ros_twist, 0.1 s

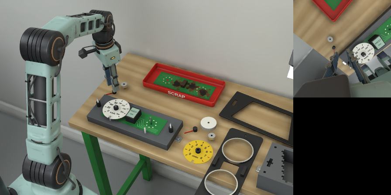R 473 135 59, -1 0 -100, -39 -92 1, 33. Base. Camera -358 -755 1163, 53 47 -70, 59 -80 -9

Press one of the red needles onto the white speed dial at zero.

twist: {linear: {x: 0.084, y: 0.078, z: -0.086}, angular: {x: -0.02, y: -0.04, z: -0.66}}
gripper: {position: 0.033}
cmd_vel: {linear: {x: 0.000, y: 0.000}, angular: {z: 0.00}}
